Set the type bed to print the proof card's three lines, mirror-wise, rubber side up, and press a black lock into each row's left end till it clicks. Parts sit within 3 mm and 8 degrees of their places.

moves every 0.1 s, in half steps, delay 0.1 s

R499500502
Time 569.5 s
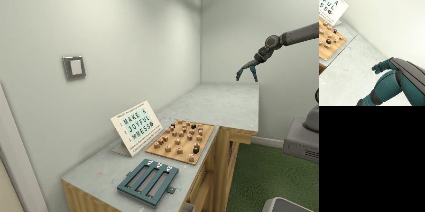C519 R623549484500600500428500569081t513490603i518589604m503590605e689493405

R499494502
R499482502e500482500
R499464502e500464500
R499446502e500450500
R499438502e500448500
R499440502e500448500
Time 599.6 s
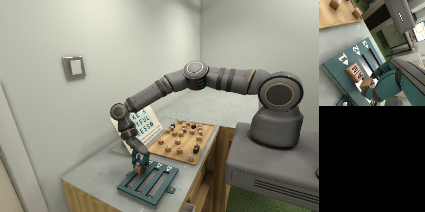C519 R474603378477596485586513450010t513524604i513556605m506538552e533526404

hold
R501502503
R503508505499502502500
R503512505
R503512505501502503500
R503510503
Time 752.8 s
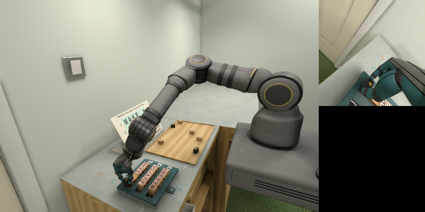C519 R466604363510599494414511550010t513525604i513557605m505537553e535520405

R503508505
R501506503
R499506502
hold
R497502503
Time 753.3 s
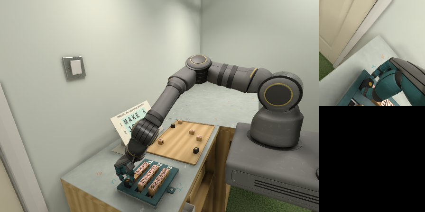C519 R466606364508600495414510550010t513525604i513557605m505537553e535521405

R499502502501500503500
R500502500504500508500
R504502499508500515500
R505502497511500520500t501508498i501493498e499498497
R504502499510500516500t500503499i500498499
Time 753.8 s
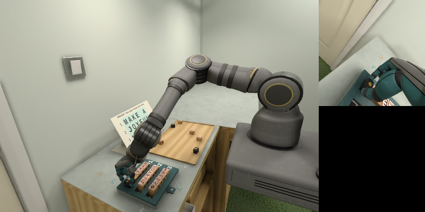C519 R466606364503600498414504550010t513524604i513556605m505537553e535521405

Rt500499500i500501500
Rt500499500i500501500
Rt500498500i500502500
Rt500498500i500503500
Rt500496500i500504500
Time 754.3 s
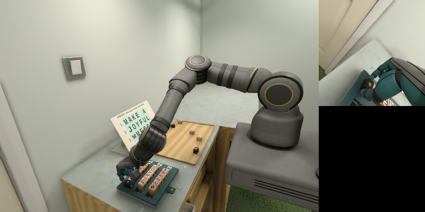C519 R466607363498600501414497550014t513522605i513558605m505537553e535521404

Rt500496500i500503500m500499502
Rm500500505
Rt500498500m500500506
Rm500500505
R502488501m500500505
